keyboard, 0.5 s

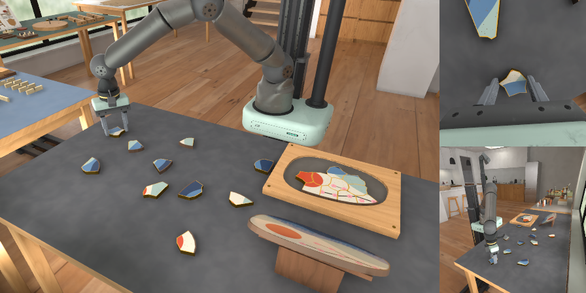R -352 539 901, 0 100 0, -88 0 -48, 55. Base. Camera 1339, 1 56 83, 100 -1 0

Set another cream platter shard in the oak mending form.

> d1 r11 x10
